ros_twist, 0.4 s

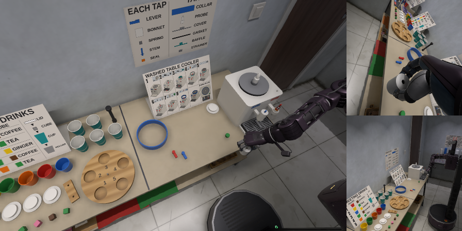R 366 78 232, 0 0 -100, 50 87 0, 28, tips 13 18 104, 21 59 105, 4 58 105, -8 36 47, -18 35 43. Base. Camera 232 517 988, 47 -24 -85, -42 -91 2

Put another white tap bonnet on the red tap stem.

twist: {linear: {x: 0.081, y: -0.213, z: 0.063}, angular: {x: 0.00, y: 0.00, z: 0.48}}
gripper: {position: 0.014}
thumb: {thumb_x: 0.000, thumb_y: 0.000, thumb_z: 0.000}
index: {index_x: 0.000, index_y: 0.000, index_z: 0.000}
middle: {middle_x: 0.000, middle_y: 0.000, middle_z: 0.000}
ring: {ring_x: 0.000, ring_y: 0.000, ring_z: 0.000}
little: {little_x: 0.000, little_y: 0.000, little_z: 0.000}
cmd_vel: {linear: {x: 0.000, y: 0.000}, angular: {z: 0.000}}
